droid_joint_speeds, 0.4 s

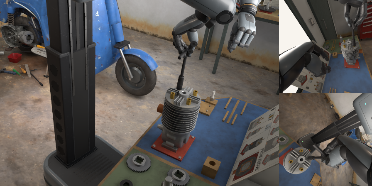R joints 96 35 -105 71 -44 85 24, 492 6 370, 10 25 -96, -96 -23 -16, 0, tips 16 38 123, 24 51 124, 6 54 124, -13 57 120. L joints 51 84 -62 106 125 -39 -30, 552 239 344, -11 -28 -95, -68 72 -13, 8, tips 17 -30 123, 25 -63 125, 6 -44 75, -13 -40 66. Torso joints 856. Base. Camera 910 -750 755, -52 66 -55, 75 66 9

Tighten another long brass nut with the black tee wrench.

[-0.04, 0.19, 0.02, 0.22, 0.11, -0.35, 0.63, 1.00, 0.000, 0.000, 0.000, 0.000, 0.000, 0.000, 0.000, 0.000, 0.000, 0.000, 0.000, 0.000, 0.00, 0.00, 0.00, 0.00, 0.00, 0.00, 0.00, 0.92, 0.000, 0.000, 0.000, 0.000, 0.000, 0.000, 0.000, 0.000, 0.000, 0.000, 0.000, 0.000, 0.000, 0.000, 0.000, 0.000]
